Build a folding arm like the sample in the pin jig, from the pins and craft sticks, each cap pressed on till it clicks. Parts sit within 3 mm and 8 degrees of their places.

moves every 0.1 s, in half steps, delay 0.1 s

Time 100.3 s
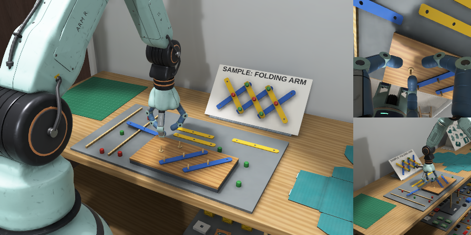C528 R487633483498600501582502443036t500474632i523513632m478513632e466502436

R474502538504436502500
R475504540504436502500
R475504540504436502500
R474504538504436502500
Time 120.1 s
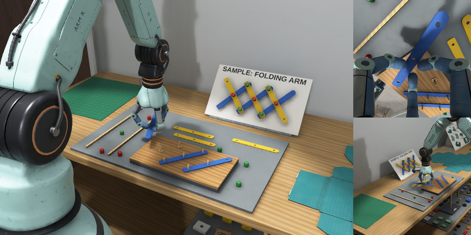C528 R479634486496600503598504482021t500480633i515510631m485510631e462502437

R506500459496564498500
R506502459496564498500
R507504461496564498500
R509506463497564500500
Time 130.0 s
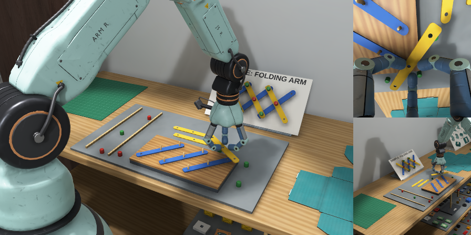C528 R530636461501600501592499538021t500480633i515510632m485510631e488508426

R456504464498530501500
R470510475498520501500
R484510487498510501500
hold
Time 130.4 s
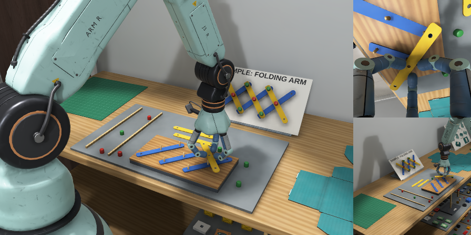C528 R521637453500600500598500519021t500480633i515510632m485510631e484503423

hold
hold
R499504498
R500508497
R500510497
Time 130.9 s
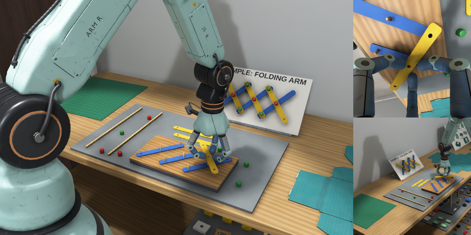C528 R521638453500600500598500519021t500480633i515510632m485510631e484503424

R500510500
R500510500
R500508500
hold
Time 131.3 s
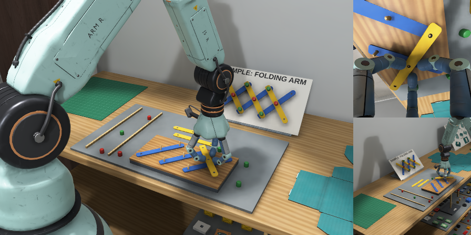C528 R521640453500600500598500519021t500480633i515510632m485510631e485504424

hold
hold
R500506500
R500510500
R500510500
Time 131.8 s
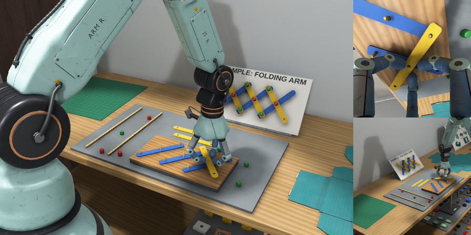C528 R521641453500600500598500519021t500480633i515510632m485510631e485505425

R500508500
R500508500
hold
hold
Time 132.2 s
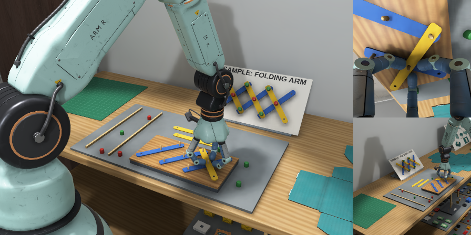C528 R521643453500600500598500519021t500480633i515510632m485510631e486506425

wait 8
Rm500498500
Rt500501500i500499500m500499500
Rt500499500i501500500m499500500
Rt500497500i503502500m497502500
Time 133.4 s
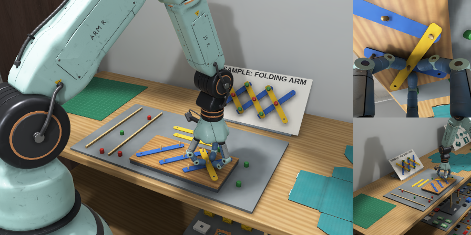C528 R521643453500600500598500519021t500480633i515510632m485510632e486506425

Rt500496500i504502500m496502500
hold
Ri503501501m498501501
Rm498500501
hold
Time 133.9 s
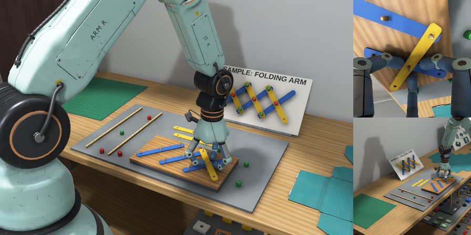C528 R521643453500600500598500519031t500476632i520512632m480512632e486506425

R500498500i501500500
R500496500
R500484500
R499470506500496500500
R493468533500480500500
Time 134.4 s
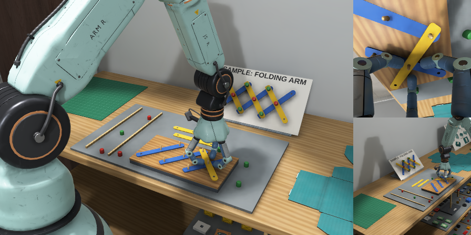C528 R521642453500600500598500519031t500476633i520512633m480512632e485505425

R486476570500460500500
R482486593500446500500
R481498602500442500500
R480508603501440502500
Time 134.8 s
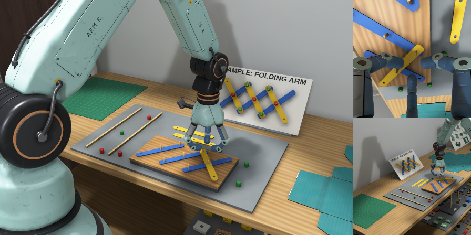C528 R518636466500600500590500544031t500476633i520512632m480512632e481505429

R480512603501440502500
R481514592501446502500
R484516576503456500500
R489518554502468499500
